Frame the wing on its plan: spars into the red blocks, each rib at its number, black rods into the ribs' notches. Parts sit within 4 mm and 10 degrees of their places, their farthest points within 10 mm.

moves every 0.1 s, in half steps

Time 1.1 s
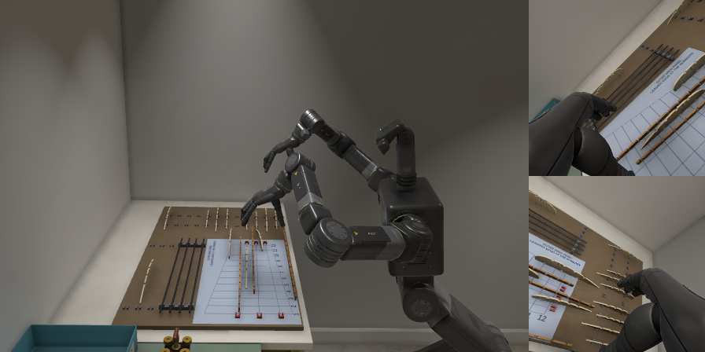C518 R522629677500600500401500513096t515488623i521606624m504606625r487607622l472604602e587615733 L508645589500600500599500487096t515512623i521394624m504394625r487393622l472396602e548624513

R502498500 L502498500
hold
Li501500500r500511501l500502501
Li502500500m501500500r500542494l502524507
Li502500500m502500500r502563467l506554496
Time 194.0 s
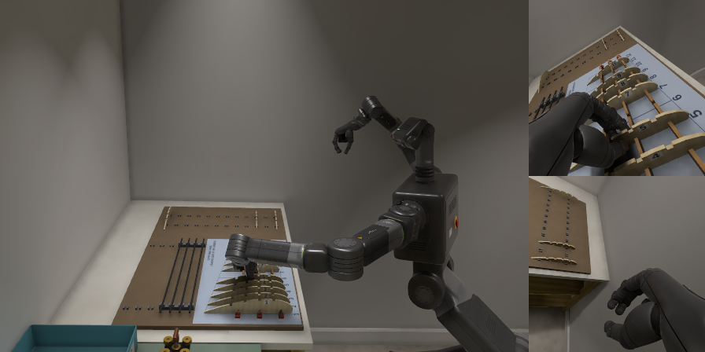C518 R587620728500600500413500549014t515532625i523562625m507561625r490540566l478540559e662610760 L499692584515597517510516402001t516461624i528446626m507444625r490457556l478458551e563642527

Lt500502499i501498499m500498499
L504498499t500506500i501492500m500494500r500501502l500501501
L504496501t499506500i498492500r500502504l501503503
L504488501t499504501i496492501m500497501r500501503l501502505
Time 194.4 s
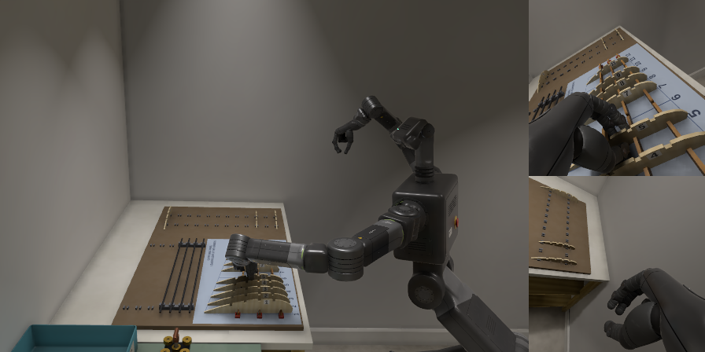C518 R587620728500600500413500549014t515532625i523562625m507561625r490540566l478540559e662610760 L500693584516597517510515402012t516467624i528440625m507439625r490458558l478460552e563642527

L501476504i496497500r500501506l500501503
L502456512500496500500i497501500l500500502
L506442529500490500500i499502500r500501505l500500502
L514444567500478498500r500500502
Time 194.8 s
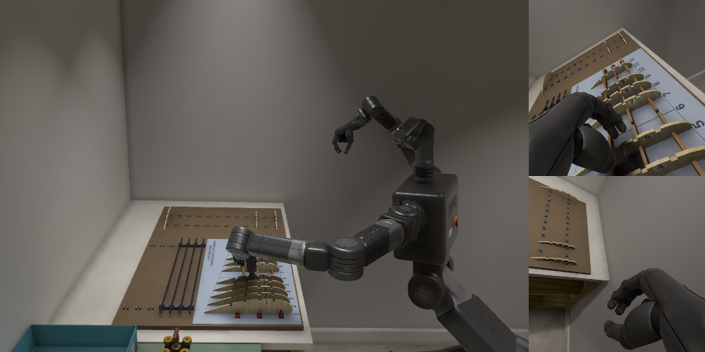C518 R587620728500600500413500549014t515532625i523562625m507561625r490540566l478540559e662610760 L500688586515597517512515402015t515468625i524437625m507439626r490460564l479461556e563641526

L521456602498466498500r500500502l500500502
L525470629498458498500l500500502e496488499
L524474637498454498500
L526476639500454498500l500500502
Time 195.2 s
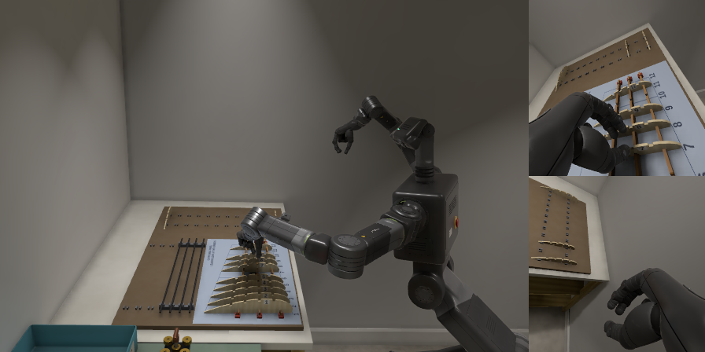C518 R588620728500600500413500549014t515532625i523562625m507561625r490540566l478540559e662610760 L503680608512597519537514408015t515468625i524438625m507439626r490460566l478461558e563639527

L526480637501454496500
L526482639500454498500
L525486641501452496500l501500500e441466568
L526490639501452496500
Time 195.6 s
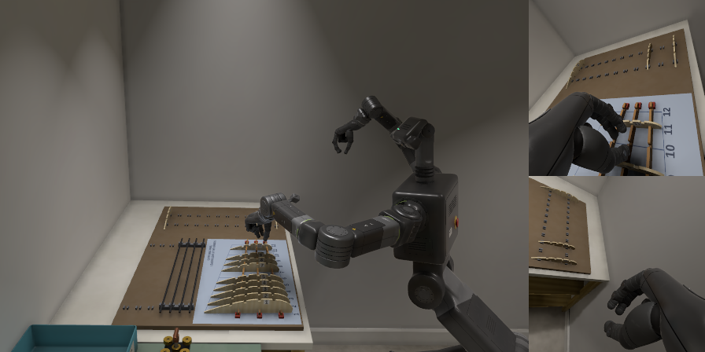C518 R587620728500600500413500549014t515532625i523562625m507561625r490540566l478540559e662610760 L507677631509597521559512420014t515468625i524438625m507439626r490460566l478461560e555636536

L526494639501452496500
L524498637500452498500
L524502639500452498500e439466638
L524506637502452498500e447474652
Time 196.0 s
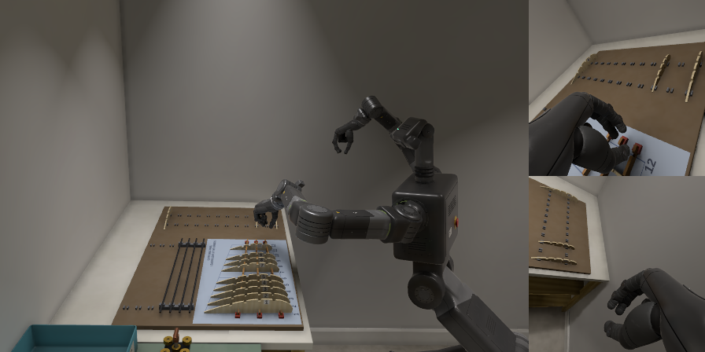C518 R587620728500600500413500549014t515532625i523562625m507561625r490540566l478540559e662610760 L511677660504597523583510444014t515468625i524438625m507439626r490460566l479461560e542629557

L524510639503452496500e459476666
L524520635503452496500
L524514637502452498500
L526520637502452498500e507504685
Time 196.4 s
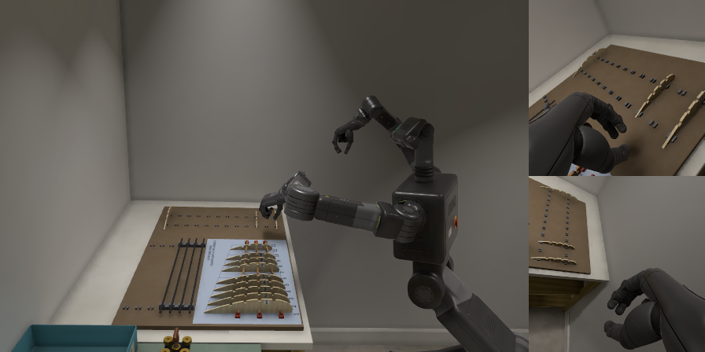C518 R587620728500600500413500549014t515532625i523562625m507561625r490540566l478540559e662610760 L515680686498597524596508472014t515468625i524438625m507439626r490460566l479461560e536626588

L526520635502454498500e525508684
L523520627502458498500e539514670
L522520610500462498500
L515526573500474498500
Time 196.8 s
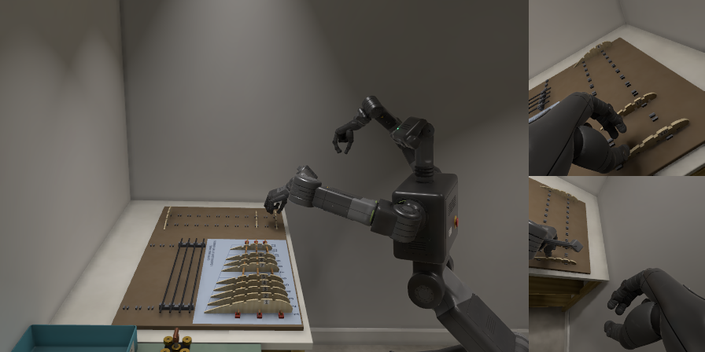C518 R588620728500600500413500549014t515532625i523562625m507561625r490540566l478540559e662610760 L519683708494597524600507497014t515468625i524438625m507439626r490460566l479461560e543629621

L509528538502486498500
L502520510
hold
hold
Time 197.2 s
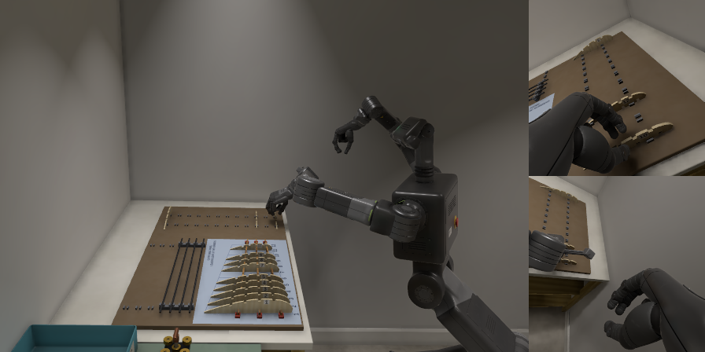C518 R588620728500600500413500549014t515532625i523562625m507561625r490540566l478540559e662610760 L520688716493597524600506507014t515468625i524438625m507439626r490460566l479461560e545632627

hold
hold
hold
hold
